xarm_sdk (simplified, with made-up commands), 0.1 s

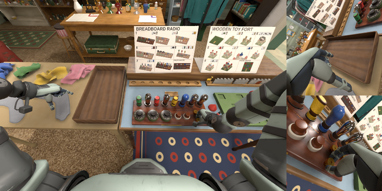R 391 -309 811, 0 0 -100, 97 -22 0, 17, tips 12 24 104, 20 54 105, 5 54 105, -9 36 47. L 402 387 975, 0 0 -100, -86 50 0, 61, tips 12 11 103, 13 -89 104, 5 -36 62, -9 -34 55. Base. Camera 125 9 1397, 59 0 -80, 2 -100 1
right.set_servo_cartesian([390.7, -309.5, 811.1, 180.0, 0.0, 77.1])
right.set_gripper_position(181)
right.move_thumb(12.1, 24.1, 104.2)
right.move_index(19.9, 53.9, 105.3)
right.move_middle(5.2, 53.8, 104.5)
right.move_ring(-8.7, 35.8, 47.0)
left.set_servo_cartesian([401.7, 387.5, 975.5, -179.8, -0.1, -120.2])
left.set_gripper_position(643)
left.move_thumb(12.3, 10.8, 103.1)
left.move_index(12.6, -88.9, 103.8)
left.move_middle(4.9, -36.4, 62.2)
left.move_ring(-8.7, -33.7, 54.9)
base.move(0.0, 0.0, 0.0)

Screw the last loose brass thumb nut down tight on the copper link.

right.set_servo_cartesian([391.0, -311.1, 810.8, 179.7, 0.0, 74.3])
right.set_gripper_position(28)
right.move_thumb(14.2, 41.7, 98.1)
right.move_index(18.1, 43.2, 101.8)
right.move_middle(4.9, 46.5, 101.7)
right.move_ring(-8.7, 35.4, 47.8)
left.set_servo_cartesian([401.8, 387.3, 975.4, -179.7, -0.1, -120.2])
left.set_gripper_position(647)
left.move_thumb(12.4, 10.8, 103.2)
left.move_index(12.6, -89.8, 103.7)
left.move_middle(4.9, -36.4, 62.3)
left.move_ring(-8.7, -33.7, 54.6)
